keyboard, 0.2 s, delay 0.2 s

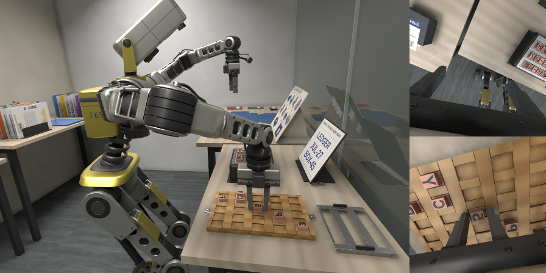R 132 392 606, 0 100 0, 98 0 -20, 33. L 132 115 1173, 0 100 0, 3 0 -100, 110. Base. Camera 1183, -2 28 96, 100 5 0

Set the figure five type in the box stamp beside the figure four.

R> x33
